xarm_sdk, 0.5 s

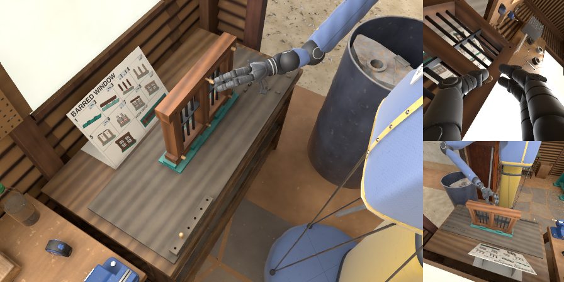R 660 -183 331, 73 67 -13, -32 50 80, 19, tips 0 -22 176, 15 19 178, -15 20 178. Base. Camera 345 605 1239, 22 -51 -83, -91 -41 0
arm.set_servo_cartesian([659.9, -183.4, 331.0, 99.1, 35.7, 137.8])
arm.set_gripper_position(106)
arm.move_thumb(0.0, -21.6, 176.5)
arm.move_index(15.2, 19.4, 177.9)
arm.move_middle(-15.2, 20.5, 178.1)
base.move(0.0, 0.0, 0.0)

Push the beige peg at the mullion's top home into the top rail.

arm.set_servo_cartesian([652.0, -175.6, 353.8, 99.0, 35.8, 137.8])
arm.set_gripper_position(107)
arm.move_thumb(0.0, -22.1, 176.3)
arm.move_index(15.2, 19.8, 178.0)
arm.move_middle(-15.2, 20.1, 178.0)
